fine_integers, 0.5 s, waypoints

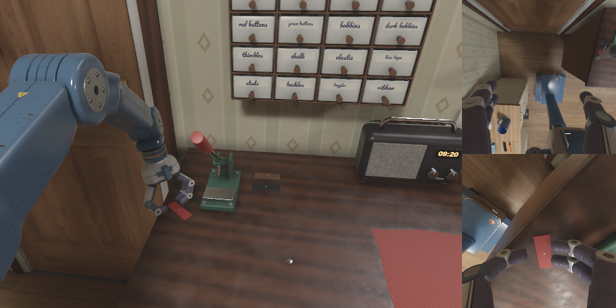R 638 -237 871, -11 -20 -97, 74 -67 6, 32, tips 0 -25 129, 12 24 131, -12 24 130. L 548 226 1381, 0 0 -100, 0 -100 0, 126, tips 0 75 145, 12 -74 147, -12 -74 147. Camera 26 -492 1478, 81 13 -57, 14 -99 -2
63828,-23741,87117,27344,11967,-2794,3201,0,-2496,12938,1152,2413,13095,-1152,2416,13049,54802,22577,138119,31414,0,-42,12610,0,7515,14544,1152,-7409,14653,-1151,-7409,14653

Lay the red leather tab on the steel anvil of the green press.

64759,-23708,87054,26769,11731,-3645,3189,0,-2502,12961,1152,2374,13068,-1152,2427,13035,54838,22515,138119,31416,0,-28,12610,0,7515,14544,1151,-7409,14653,-1152,-7409,14653
